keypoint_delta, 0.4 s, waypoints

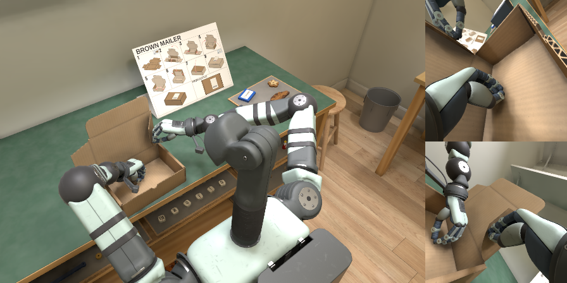R -184 816 845, -67 74 1, -74 -67 1, 0, tips 11 37 103, 18 44 105, 3 40 105, -11 42 102. L -247 941 779, 7 99 15, -37 17 -92, 1, tips 14 -35 101, 18 -48 104, 4 -50 104, -10 -53 102. Base. Camera 1753, 1 70 72, 100 -1 0

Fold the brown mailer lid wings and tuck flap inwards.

R450500480514503549510497563t500502500i500499500m500501500r500500500 L500506498493503482507497518t497516505i500495502m500497501r500500499 B500500500
